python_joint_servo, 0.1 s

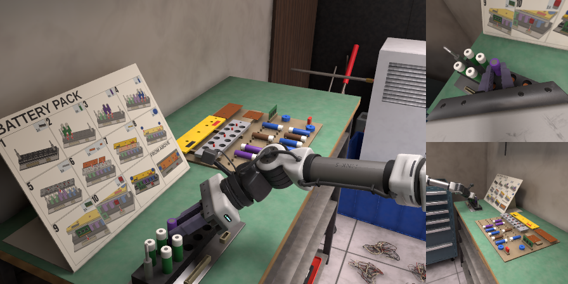R joints -87 91 106 106 150 46 -78, 794 364 57, 73 39 -56, 47 -89 0, 17. Torso joints 621. Base. Camera 503 918 557, 33 -83 -45, -93 -37 0
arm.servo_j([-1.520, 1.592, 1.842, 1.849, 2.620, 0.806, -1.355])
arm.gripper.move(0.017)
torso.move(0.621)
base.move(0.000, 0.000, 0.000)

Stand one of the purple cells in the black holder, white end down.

arm.servo_j([-1.520, 1.588, 1.844, 1.847, 2.624, 0.805, -1.355])
arm.gripper.move(0.032)
